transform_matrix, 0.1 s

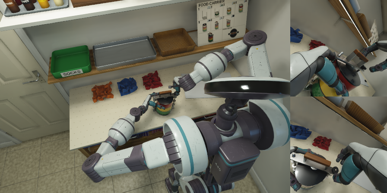R 518 -19 1038, -1 0 -100, 97 -26 -1, 45, tips 21 25 153, 33 90 155, 9 91 155. L 528 91 935, -12 -96 -26, -99 13 0, 117, tips 21 13 152, 29 -126 155, 6 -123 155. Base. Camera -160 389 2036, 56 -14 -81, -27 -96 -2
right matrix: 0.260 0.965 -0.008 0.518 0.965 -0.261 -0.004 -0.019 -0.006 -0.007 -1.000 1.038; gripper: 0.045; thumb: 0.021 0.025 0.153; index: 0.033 0.090 0.155; middle: 0.009 0.091 0.155
left matrix: -0.035 -0.992 -0.124 0.528 -0.253 0.129 -0.959 0.091 0.967 -0.002 -0.255 0.935; gripper: 0.117; thumb: 0.021 0.013 0.152; index: 0.029 -0.126 0.155; middle: 0.006 -0.123 0.155
base: 0.000 0.000 0.000

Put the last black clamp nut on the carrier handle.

right matrix: 0.260 0.966 -0.008 0.516 0.966 -0.260 -0.004 -0.054 -0.006 -0.007 -1.000 1.056; thumb: 0.022 0.024 0.153
left matrix: -0.033 -0.991 -0.126 0.526 -0.254 0.130 -0.958 0.089 0.967 0.000 -0.257 0.935; gripper: 0.102; thumb: 0.022 -0.012 0.157; index: 0.028 -0.115 0.157; middle: 0.006 -0.116 0.155
